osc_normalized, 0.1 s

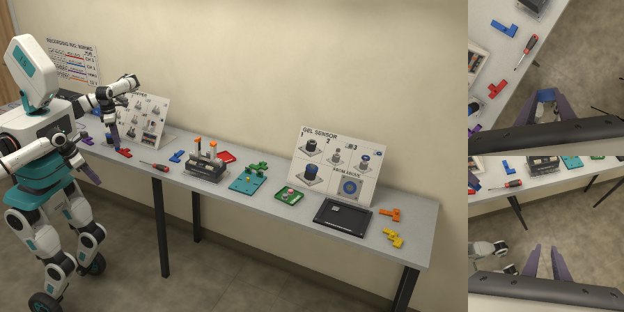R 454 -131 211, 26 36 -90, 81 -58 1, 27. L 345 170 214, 9 6 -99, 56 -83 0, 41. Base. Camera 1487 -1233 1178, -30 80 -51, 93 37 2

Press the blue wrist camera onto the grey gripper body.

[0.000, 0.000, 0.000, 0.000, 0.000, 0.000, 0.58, 0.000, 0.000, 0.000, 0.000, 0.000, 0.000, 0.51, 0.106, 0.000, 0.001]
